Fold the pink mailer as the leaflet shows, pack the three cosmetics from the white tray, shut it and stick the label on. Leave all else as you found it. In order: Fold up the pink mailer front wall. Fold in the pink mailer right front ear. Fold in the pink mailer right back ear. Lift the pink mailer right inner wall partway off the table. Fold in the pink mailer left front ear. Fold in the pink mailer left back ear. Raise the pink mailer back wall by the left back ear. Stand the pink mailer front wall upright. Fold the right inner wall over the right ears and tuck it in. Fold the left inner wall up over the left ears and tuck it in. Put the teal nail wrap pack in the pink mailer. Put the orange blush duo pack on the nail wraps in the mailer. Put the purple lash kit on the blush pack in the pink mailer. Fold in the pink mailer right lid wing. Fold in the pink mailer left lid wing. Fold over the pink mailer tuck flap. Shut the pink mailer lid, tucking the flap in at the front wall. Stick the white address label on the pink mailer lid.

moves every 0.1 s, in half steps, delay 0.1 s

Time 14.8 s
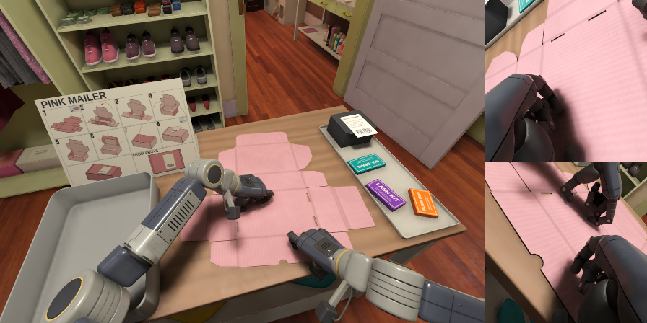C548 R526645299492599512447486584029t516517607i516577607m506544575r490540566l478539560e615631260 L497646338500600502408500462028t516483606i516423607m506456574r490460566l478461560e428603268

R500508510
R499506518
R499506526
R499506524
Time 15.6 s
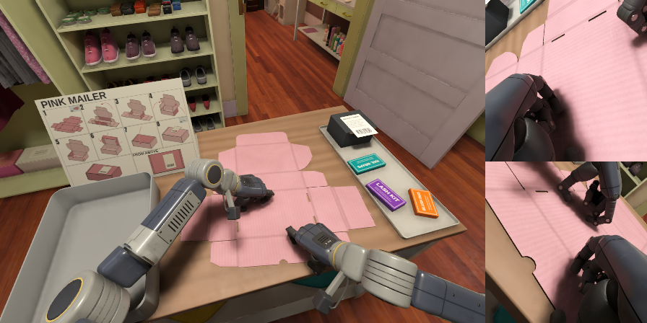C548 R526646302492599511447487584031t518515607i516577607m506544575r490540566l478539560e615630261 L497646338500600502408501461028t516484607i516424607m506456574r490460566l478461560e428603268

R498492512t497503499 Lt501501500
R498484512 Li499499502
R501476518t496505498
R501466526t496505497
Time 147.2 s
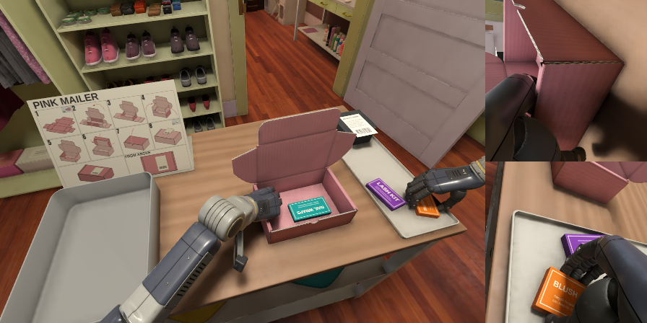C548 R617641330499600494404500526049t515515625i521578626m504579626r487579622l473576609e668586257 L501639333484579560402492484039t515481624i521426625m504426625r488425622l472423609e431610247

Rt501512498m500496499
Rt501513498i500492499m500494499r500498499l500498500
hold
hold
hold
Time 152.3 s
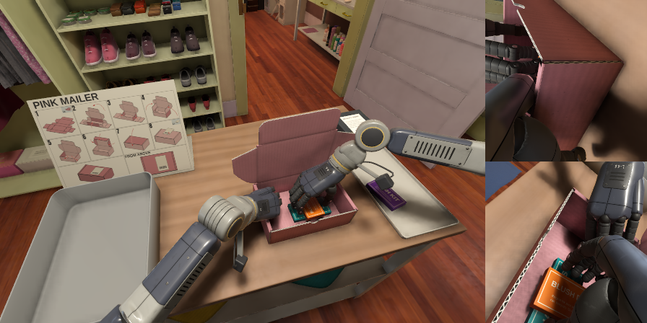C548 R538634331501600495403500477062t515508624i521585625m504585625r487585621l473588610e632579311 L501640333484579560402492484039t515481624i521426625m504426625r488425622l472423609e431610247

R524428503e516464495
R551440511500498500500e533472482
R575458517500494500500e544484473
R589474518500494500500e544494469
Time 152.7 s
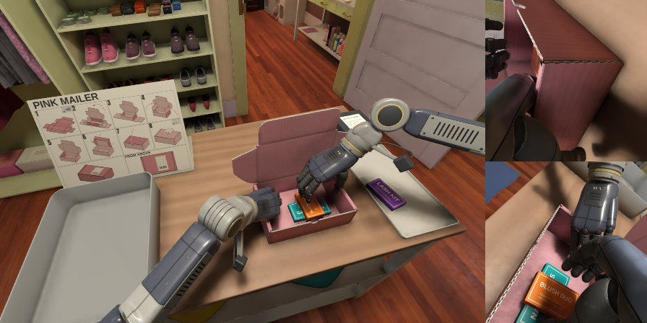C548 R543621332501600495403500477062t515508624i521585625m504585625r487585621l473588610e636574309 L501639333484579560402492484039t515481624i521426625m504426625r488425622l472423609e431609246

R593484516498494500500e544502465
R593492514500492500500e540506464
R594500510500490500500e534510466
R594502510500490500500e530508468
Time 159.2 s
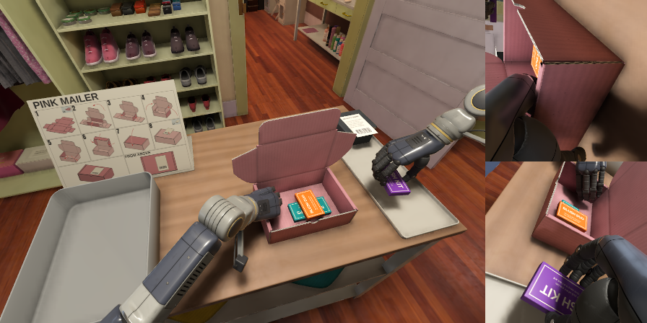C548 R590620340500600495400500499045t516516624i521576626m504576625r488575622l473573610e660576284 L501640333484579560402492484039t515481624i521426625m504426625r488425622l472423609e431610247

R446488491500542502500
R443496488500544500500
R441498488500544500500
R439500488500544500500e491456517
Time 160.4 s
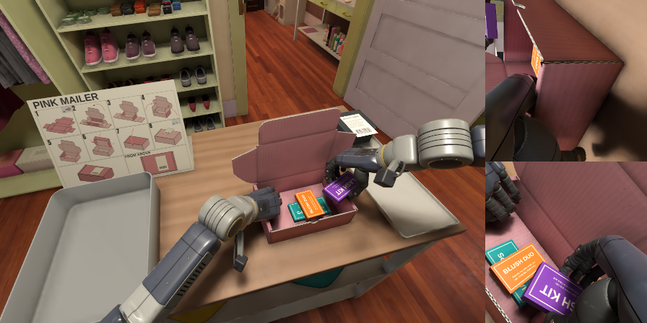C548 R552618334496600496443500582045t516516624i521576626m504576625r488575622l473573610e646555300 L501639333484579560402492484039t515481624i521426625m504426625r488425622l472423609e431610247

R440504490500544502500
R448528495500536502500e415510551
R460554498500526500500
R476556501500516500500
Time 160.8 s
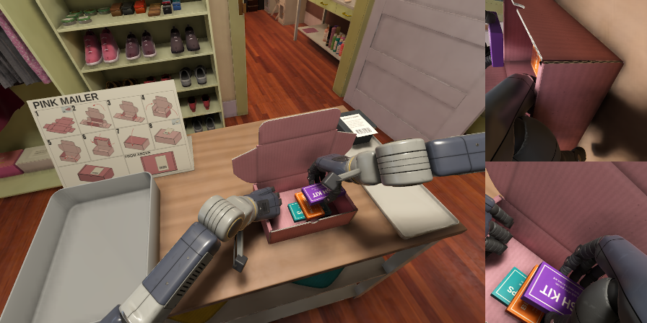C548 R539621333495600498470500596045t516516624i521576626m504576625r488576622l473573610e628556313 L501640333484579560402492484039t515481624i521426625m504426625r488425622l472423609e431610247

R488544499500508500500
R496534500
R500526498
R502514498e498502502
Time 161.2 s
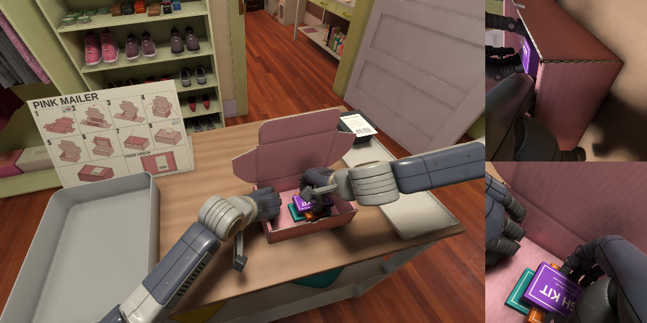C548 R535632333495600499478500598045t516516624i521576626m504576625r488576622l473573610e620562317 L501640333484579560402492484039t515481624i521426625m504426625r488425622l472423609e431610247

Re500498500
hold
Ri499493498m501497499r499497499
Rt500510499i499494499m501497500r499498499 Lt500495500i500503500m500504500r500504500l500504500
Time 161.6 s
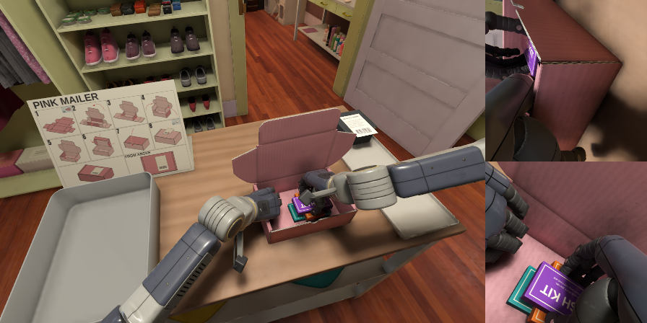C548 R535633333495600499478500598045t516516624i521576626m504576625r488575622l473573610e620563317 L501640333484579560402492484039t515481624i521426625m504426625r488425622l472423609e431610247

Rt500503500i500498500m500499500r500499500 L500498496500498500500t500494500i500504500m500505500r500505500l500505500
R500498498t500499500i501501501m499501500r501501500l500501500 L500498492500496500500m500505500r499505500l500505500
R500496498t500498500i501502500m499502500r501503500l500503500 L501500490500496500500t499496500i500504500m500505500r499505500l500505500
R500494498t500497500i500503500m500504500r500504500l500504500 L500500492500496500500t499496500i500504500m500505500r500505500l500505500
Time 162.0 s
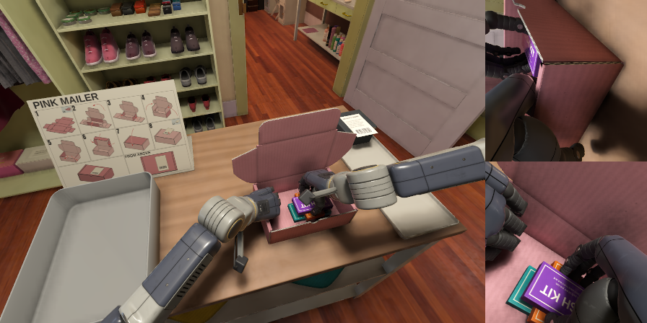C548 R535633333495600499478500598048t516514624i521577626m504577626r488576621l473574610e620563317 L501639333483579559402492482030t516475624i521429625m504431625r487430622l473428609e431610246

R504478498500500502500t500497500i500504500m500504500r500504500l500504500 Lm500505500r500505500l500505500
R508458500500500504500t500498500i500504500r500504500l500506500 Lt500496500i500504500m500505500r500505500l500505500
R518438501498500508500m500502500l500507500e539468480 Lt500496500i500504500m500505500r500505500l500505500
R530426504497500512500t499500500e562462468 Lt500496500m500505500r500505500l500505500
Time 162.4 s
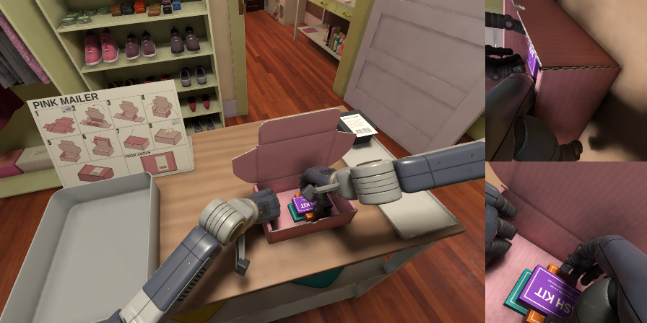C548 R536629333493600499478500598055t516511624i522581626m504581626r488580621l473579610e622561316 L501640332482579559402492481021t515471624i521433625m504436625r487436622l473433609e431611245

R558438508497500520500i499500500e600486444 Lt500496500i500504500m500505500r500506500l500505500
R583458511494500528500e627512416 Lt500496500i500504500m500501500r500506500l500505500
R595470516492500532500t500501500 Lt500496500i500504500m500499499r500506500l500505500
R593474518492500532500 L502500498t500496500i500504500r500506500l500505500
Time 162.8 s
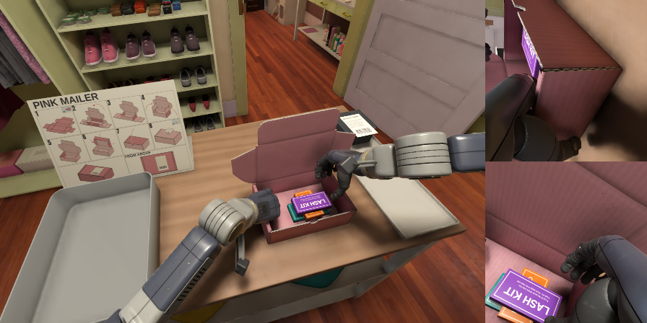C548 R547616335479598496478500598056t515511624i521582626m504582626r488582621l473584610e642558304 L501640332482579559402492481012t515467624i521438625m504441626r487442622l473440609e431611245

R583480525492500536500 L500506498500500502500i500504500m500499500r500505500l500505500
R574486533490500539500 L500512498500500504500t500500499i500504501r500501499l500504500
R568490538489500541500e541574416 L500516498500500504500i500505500m500499500
R566492540491500544500e524582429 L498516498500500504500t501489497i499504498m500502499l500498500
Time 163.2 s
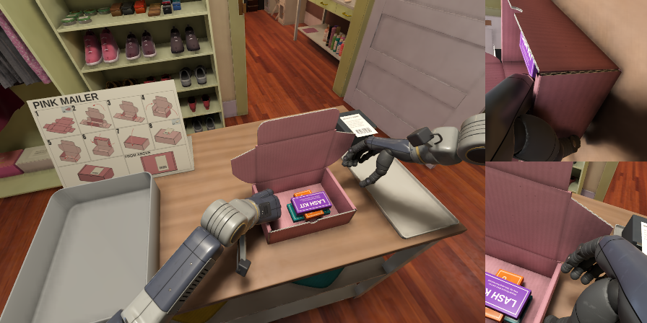C548 R564611340454588489478501598055t515512624i521582626m504582626r488582621l473584610e662569280 L501641332481578559402491481009t514465625i521442626m504439625r487446623l473446609e432611246

R562492540491500544500e505590450 L496522500498500504500t504469487i499510494m500507497r501501499
R551494543491500542500 L494526500498500506500t508454475i499518490m501511495r501504498
R522498559492500536500 L496524500t509452471i500522489m501511495r501505498
R493502580494500530500
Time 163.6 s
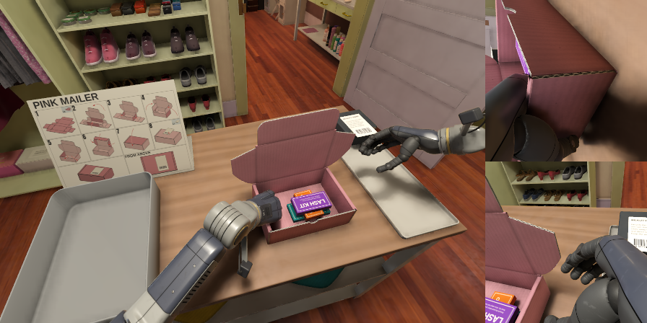C548 R578608351426565484479500598055t515512624i521582626m504582626r488582621l473584610e662592271 L501641332479577561402489481003t514463624i521445624m504445623r488447621l473444609e432612246

R472502588494500526500e456536569 Lm500507497
R464502588495500524500e451526573
R453504575495500522500e450522567
R447506555495500518500e455520551
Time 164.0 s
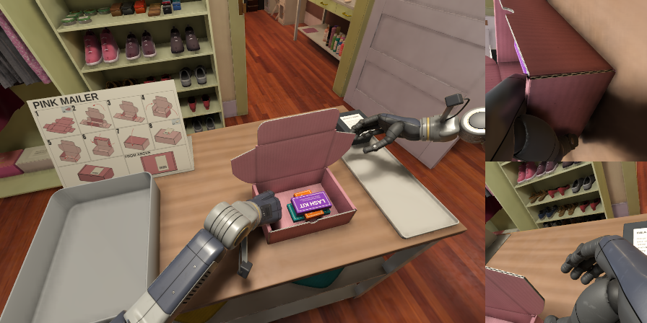C548 R571608369414548481478500597055t515512624i521582626m504582626r488582621l473584610e652599286 L501641332479577560403489481003t513463624i519445624m504445623r488447621l473444609e432612246

R455502511497502510500e481514515
R472500468e507510480
R492500441e525508457
R500500436e527508452
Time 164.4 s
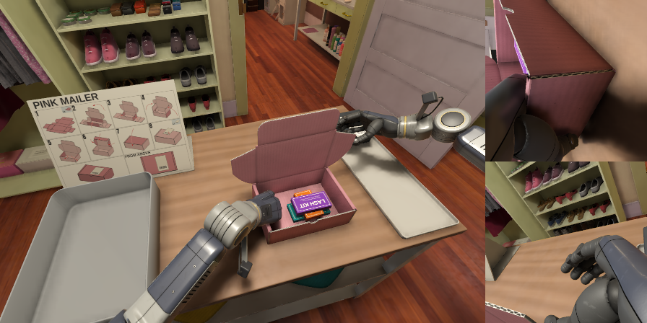C548 R563609369411542480478500598054t515513624i521582626m504582626r488582621l473584610e651601284 L501641332479577560402489481003t513463624i519445624m504445623r488447621l473444609e432611246

R496500442e523506459
R489498453t501497500e516504469
R490500471e507502482
Rt501495501e502500494
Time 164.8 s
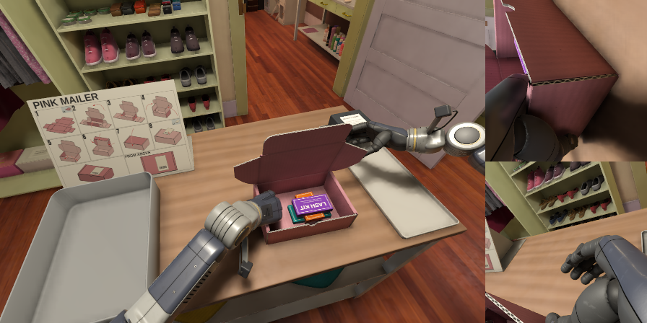C548 R563609359411542481479500598052t515515624i521582626m504582626r488582621l473584610e655602278 L501641332479577560402489481003t512463624i519445624m504445623r488446621l473444609e432612246

hold
Rt501494501
Rt501494500
Re494512500
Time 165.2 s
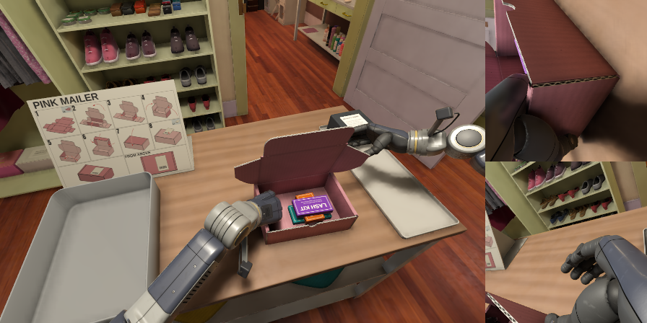C548 R563609357411542480478500598053t515514625i521582626m504582626r488582621l473584610e655603277 L501641332480577561402489482003t512463624i519445624m504445623r488446621l473444609e432611246

Rt501493500e480536497
Rt501493500e468552496
Rt501493500e460556496
Rt501493499e456554497
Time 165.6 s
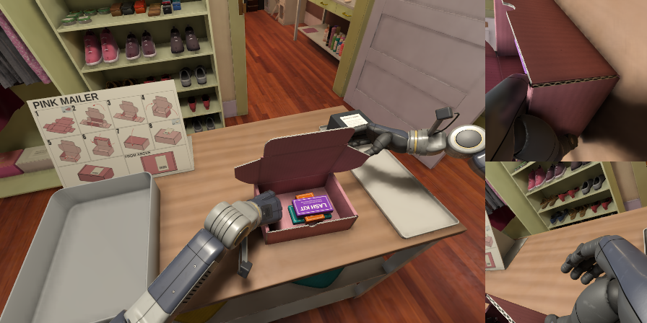C548 R563609358411542480478500598054t515513625i521582626m504582626r488582621l473584610e651609277 L501641332480577561402489482003t512463624i519445624m504445623r488446621l473444609e432612246

Re454552499
Re450548501
Re448544501
R498500498500500500500t502495500e450540501
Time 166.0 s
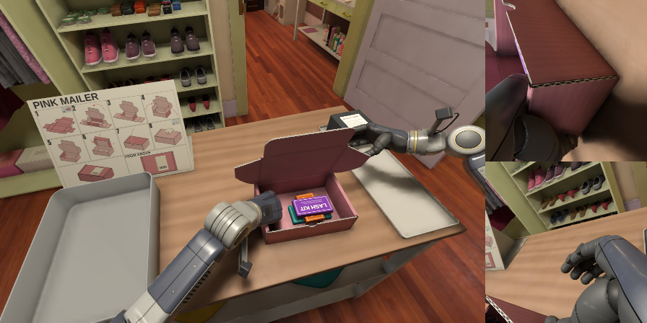C548 R562609358411542480478500598056t515511624i521582626m504582626r488582621l473584610e638622276 L501641332480577561402489482003t512463624i519445624m504445623r488446621l473444609e432611246

R497500484500504500500e463536486
R496500468500508500500
R483500457500508500500
R465500456500506500500
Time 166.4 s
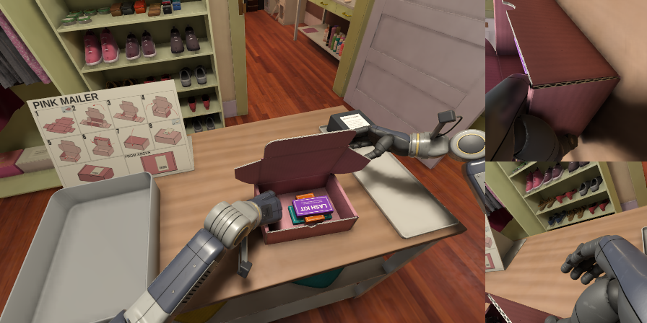C548 R562609354411542484482500598055t514512624i521582626m504582626r488582621l473584610e633629271 L502641332480577561402489482003t512463624i519445624m504445623r487446621l473444609e432611246

R450500469
R441500486t503495501
R439502506
R443502521t501500501
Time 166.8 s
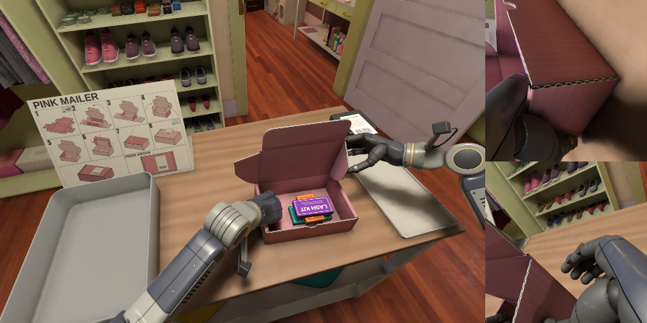C548 R553608348410542486484499599059t515508624i521582626m504582626r488582621l473584610e630631270 L501641332481577561402489482003t512463624i519445624m504445623r487446621l473444609e432611246

R452502531t501502501
R463500540500502500500t500504500e499480542
R475498541t500505500
R482498535t500505500
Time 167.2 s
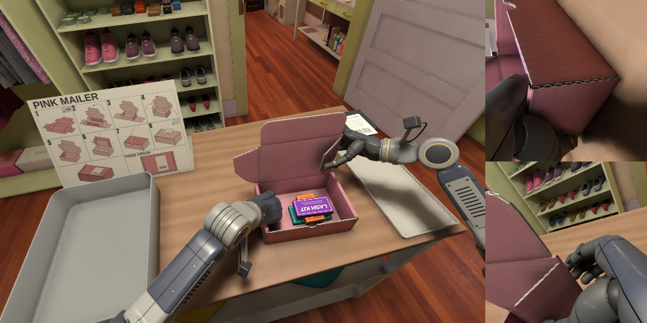C548 R543608354410542485484500599060t516507625i521582626m504582626r488582621l473584610e628628278 L501641332480577561402489482003t512463624i519445624m504445623r487446621l473444609e432611246

R495498510t500505500
R513498481t500505500
R530496462t500505500
R545496457
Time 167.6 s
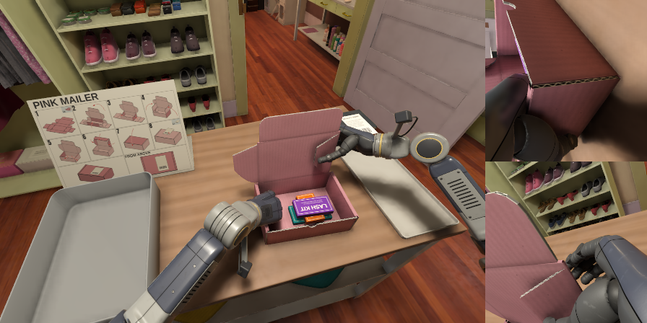C548 R543608355410542486484500599056t516511625i521582626m504582626r488582621l473584610e629628278 L501641332480577561402489482003t512463624i519445624m504445623r487446621l473444609e432611246

R556498469t499504499
R563498488e518502471
R566488502t500501500e527490488
R566474508t500498500
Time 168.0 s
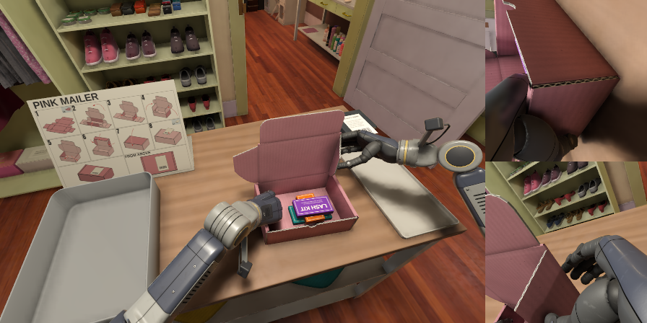C548 R554607350410542486485500599052t515515624i521582626m504582626r488582621l473584610e631630271 L501641332480577561402489482003t512463624i519445624m504445623r487446621l473444609e432611246

R552454507501500488500
R534434504504500474500t500498500
R518424503506500466500
R508424504506500460500t500499500e552396569
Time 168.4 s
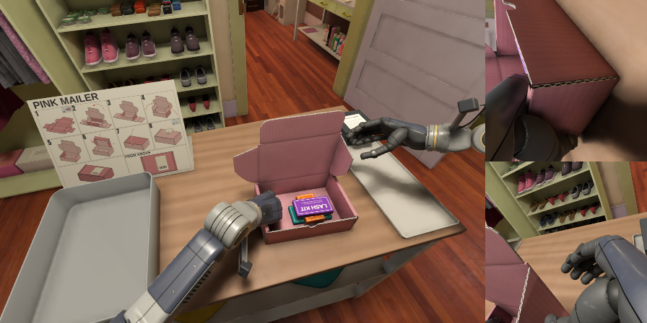C548 R566596352416553487485500599054t515513624i521582626m504582626r488582621l473584610e642617280 L502641332480577561402489482003t512463624i519445624m504445623r487446621l473444609e432611246

R500426504507500458500e542384571
R492428502505498458500e526382568
R468432500506496462500e500384572
R438438498508496464500e477382575
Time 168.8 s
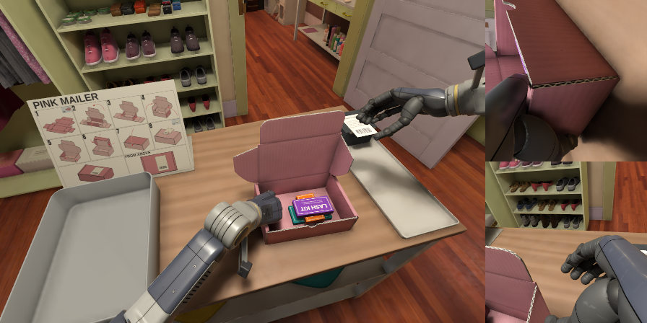C548 R567583352434574489484500599055t515512624i521582626m504582626r488582621l473584610e648598291 L502641332480577561402489482003t512463624i519445624m504445623r487446621l473444609e432611246

R420442495506494464500
R414444495506494464500
R410452492508494466500
R410462492508494468500e415402547
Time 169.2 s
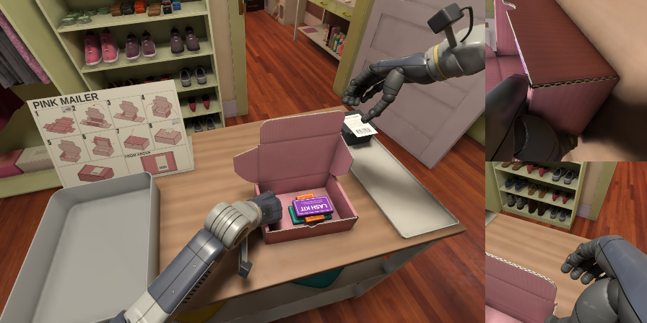C548 R550569351460591492480500598055t515512624i521582626m504582626r488582621l473584610e634566311 L502641332480577561402489482003t512463624i519445624m504445623r487446621l473444609e432611246

R410480492506494472500e414418535
R410498490505494478500e414442527
R424508491505496484500
R442508492505498488500
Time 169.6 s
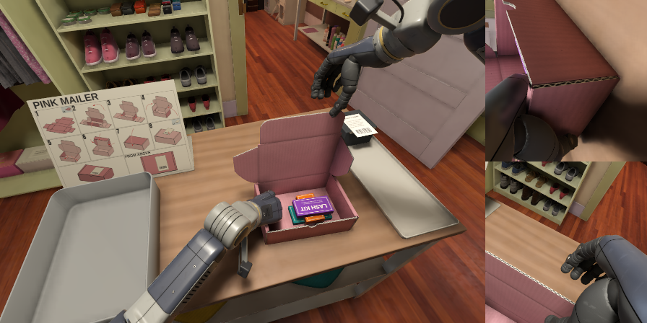C548 R532566349479598494475500597055t515512624i521582626m504582626r488582621l473584610e616553317 L501641332480577561402489482003t512463624i519445624m504445623r487446621l473444609e432612246

R468504496502498492500
R490502499
hold
hold
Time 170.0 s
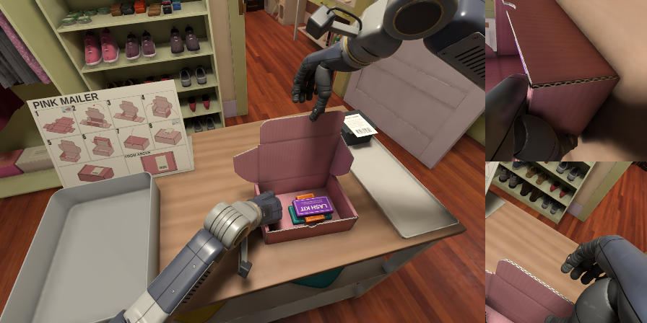C548 R526567349484599496474500597055t515512624i521582626m504582626r488582621l473584610e612551318 L501641332480577561402489482003t512463624i519445624m504445623r487446621l473444609e432612246

hold
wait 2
R500500502
hold
hold
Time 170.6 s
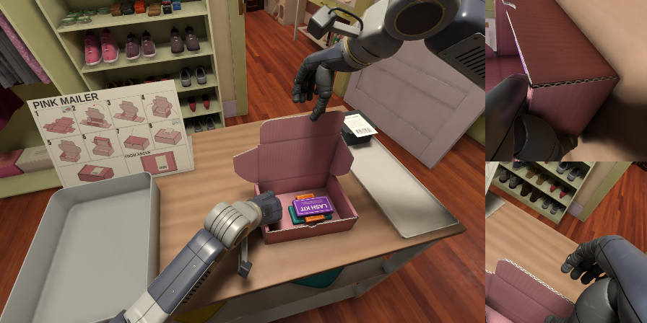C548 R526567349483598496474500597055t515512624i521582626m504582626r488582621l473584610e612551318 L501641332480577561402489482003t512463624i519445624m504445623r487446621l473444609e432612246

R500522502t500503500i500498500m500497500r500498500l500499500 L496520500496508502500t508460477i501519491m500506497r501505498
R500542504500502500500t500505500i500496500m500495500r500495500l500497500 L498516500496514502500t503482493i501508497m500503499r500502499
R502550506t500505500i500495500m500495500 L500510500496510502500t500501500i501500500m500499500r500499500
R502546504t500504500i500495500m500495500r500495500l500497500e514522501 L498504500496504502500t500502500i501498500m500498500r500497500l500498500
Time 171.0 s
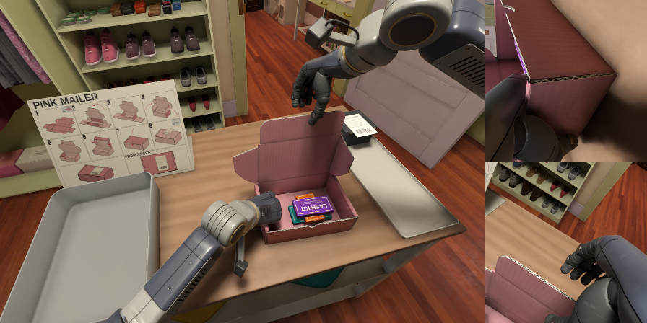C548 R526572350483598496475500597049t515515624i521579626m504578626r488579621l473582610e613556318 L501641332484577561401489488004t512464624i519445624m504445623r487446621l473444609e430609246

R502528502t500504500i500494500m500495500r500495500l500497500 L490498501492500498500t500502500i500497500m500496500r500496500l500496500
Rt500504500i500494500m500495500r500495500 L484488503488498493500t500503499i499496500m500495500r500495500l500495500
R500498496t500504500i500493500m500494500r500495500l500497500 L488480501487496491500t501511500i500488501m500488502r500487500l500490500
Rt500504500i500493500m500494500r500495500l500497500 L498474498485496491500t501518500i501477500m500481502r500482501l500485500
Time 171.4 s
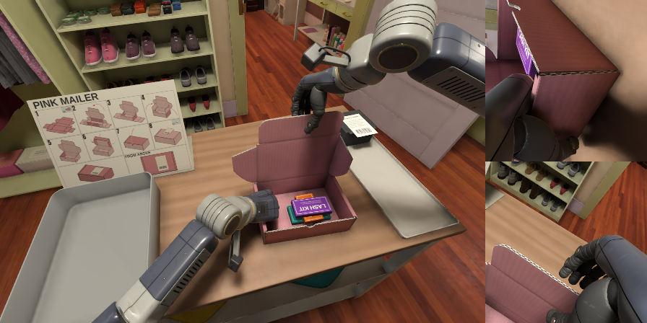C548 R526578351483598496475500597037t515520624i521572626m504572626r488573621l473579610e614557318 L499640332486582556401491489012t513467624i519440624m504440623r487441621l473439609e429606248

Rt500504500i500493500m500494500r500496500 L504466496479496489500t502523501i502467500m500475502r500478501l500477500
Rt500504500i500493500m500494500r500496500l500497500 L504456494473494484500t501526500i502471500m500472501r500475500l498475499
Rt500504500i500493500m500494500r500496500l500497500 L503450490469490480500t501521500m500479500r500481500l500480497e494468530
Rt500504500i500493500m500494500r500496500l500497500 L497450486465486480500i501495501m500489500r500485499
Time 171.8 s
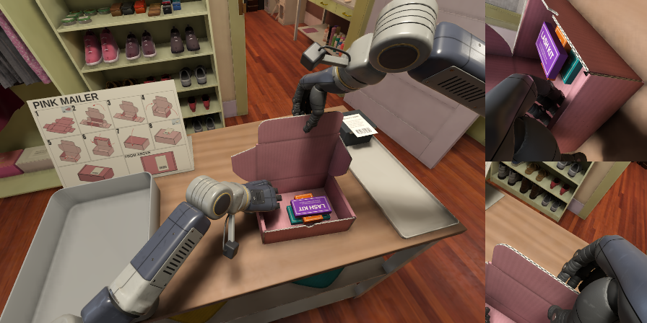C548 R526577350483598496475500597026t515524624i521565626m504566626r488568621l473576610e614557318 L500634331492590543401498486064t514490625i520408625m504414626r487417622l472415610e428603252

Rt500504500i500493500m500494500r500496500l500497500 L491452481465480480500l501494497
Rt500504500i500493500m500494500r500496500l500497500 L489454481467478478500i500501500
Rt500505500i500493499m500494499r500496500l500496500 L487456481469476478500r500499500
Rt500505500i500494499m500494499r500496500l500496500 L483460485469476478500
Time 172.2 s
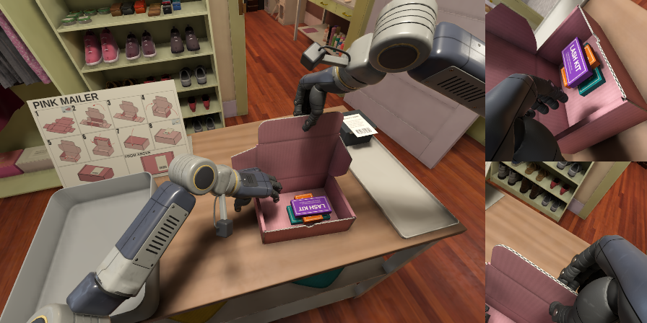C548 R526577350483598496475500597012t515529624i521555626m504557626r488562621l473571610e614557318 L498622326505599516405510470085t515503624i521403626m504403626r487403621l473406607e426597254

Rt500505500m500494500r500496500l500496500 L476472493469476480500e494490494
Rt500505500r500496500l500495500 L470484500469474480500e495492492
R502502498t500505500r500495500l500495500 L466488504469474480500
R502504498t500501500r500494500l500493500 L466488504471474480500
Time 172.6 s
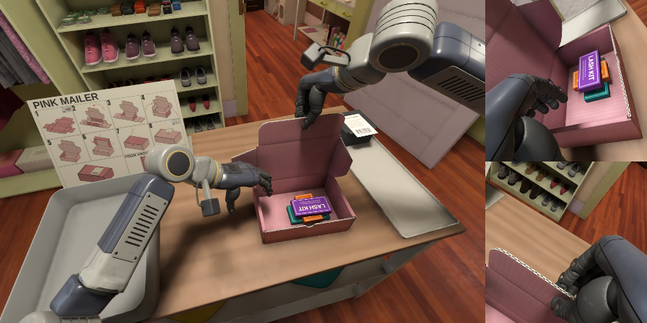C548 R526577350483598496475500597002t515534625i521551626m504551626r488557621l473566610e614557318 L493617325520598495415515449085t515503624i521403625m504403626r487403621l473406607e425596252

R502506498t501517494i499490496m501496498r500490500l500486500 L466488502471472480500
R502508498t504533484i498481491m501491495l500486500 L466488502471472480500
R500506498t506543473i498474485m501488492 L466488502471474480500
R500508498t506541474m501488492 L466490502469474480500e495496490
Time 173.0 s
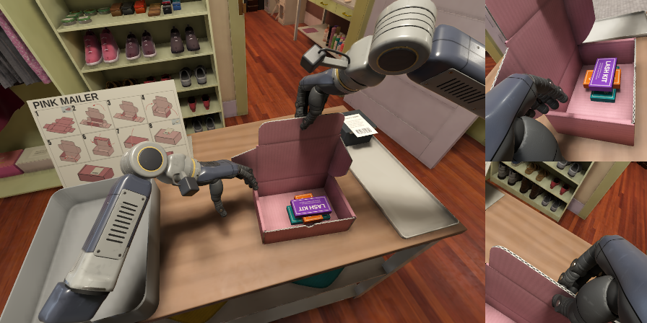C548 R526578350483598496475500597000t516538624i521551625m504549625r488548622l472552610e615558318 L486614325538590480430513430085t515503624i521403625m504403626r487403621l473406607e425597249

Ri496473485m501487493r501493496 L466490502469474480500e495494490
Rt505540475 L464490504471474480500e497498490
L467490508473472480500e497500488
L471492516475470480500
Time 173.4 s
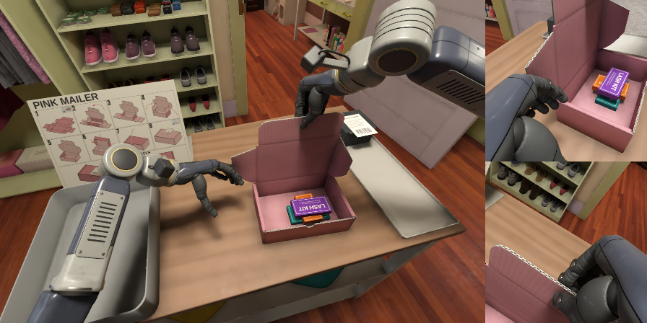C548 R526578351483598496475499597000t516539623i521550625m503549625r487547621l473549610e615558318 L480611325554579470445507417085t515503624i521403625m504403626r487403622l473406607e424596247

L481494543481468479500
L491496574489464477500
L499496588495462480500
L500496590495460480500e514510529
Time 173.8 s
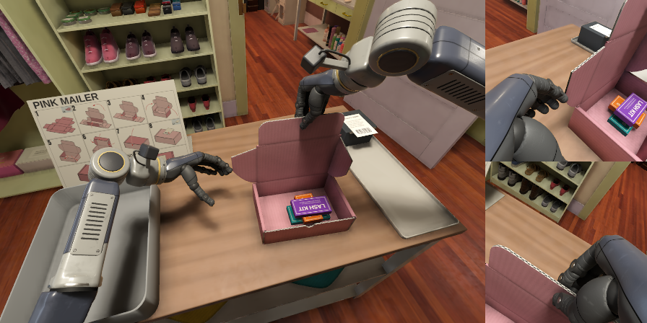C548 R526578351483598496475499597000t516539623i521550625m503549625r487547621l473549610e615558318 L476609338575563478471501404085t515503624i521403625m504403626r487403622l473406607e426599250

L500498590495460480500e514508529
L505498586497462480500e516510529
L524498568499464480500e515516519
Ri497472484 L545500547499470484500
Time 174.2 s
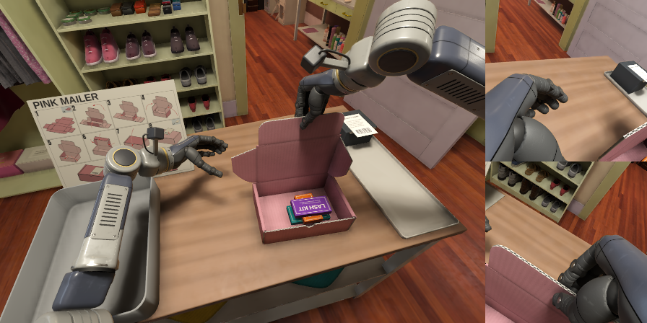C548 R526578351483598496475499597000t516539623i521550625m503549625r487547621l473549610e615558318 L476608356586551497496500400085t515503624i521403625m504403626r487403622l473406607e428600255

L555500523501478488500
L550500507500486492500
L530500500500492496500
hold
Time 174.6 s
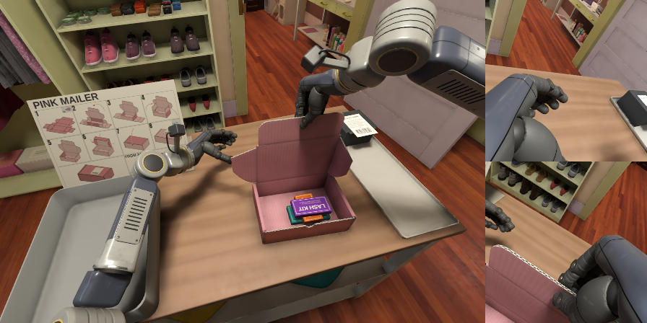C548 R526578351483598496475499597000t516539623i521550625m503549625r487547621l473549610e615558318 L487608363590542512513499401085t515503624i521403625m504403626r487403622l473406607e431604255

L502500498
R500506498498502500500t504540476r502493497
hold
hold
